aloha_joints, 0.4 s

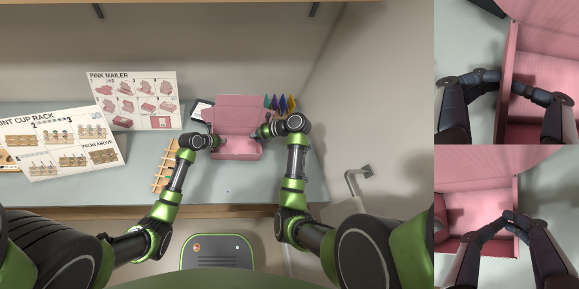R joints 10 10 104 51 -98 88, 580 -193 89, 34 14 -93, 2 -99 -14, 0, tips 0 -7 144, 12 2 146, -12 3 145. L joints -17 5 97 36 -63 92, 599 19 33, 53 -5 -85, 2 -100 7, 9, tips 0 10 120, 12 -14 125, -12 -17 131. Torso joints 629. Base. Head 0 58. Camera 103 -1 800, 53 0 -85, 0 -100 0
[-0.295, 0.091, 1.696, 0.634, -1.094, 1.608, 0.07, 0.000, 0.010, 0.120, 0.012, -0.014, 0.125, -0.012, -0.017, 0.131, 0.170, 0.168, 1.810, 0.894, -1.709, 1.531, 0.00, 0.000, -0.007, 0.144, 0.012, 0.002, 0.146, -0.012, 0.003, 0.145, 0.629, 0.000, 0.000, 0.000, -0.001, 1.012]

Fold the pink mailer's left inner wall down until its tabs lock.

[-0.327, 0.030, 1.696, 0.567, -0.928, 1.495, 0.00, 0.000, 0.007, 0.126, 0.012, -0.007, 0.127, -0.012, -0.015, 0.128, 0.169, 0.170, 1.805, 0.894, -1.707, 1.530, 0.00, 0.000, -0.006, 0.144, 0.012, 0.002, 0.146, -0.012, 0.003, 0.146, 0.629, 0.000, 0.000, 0.000, 0.000, 1.012]
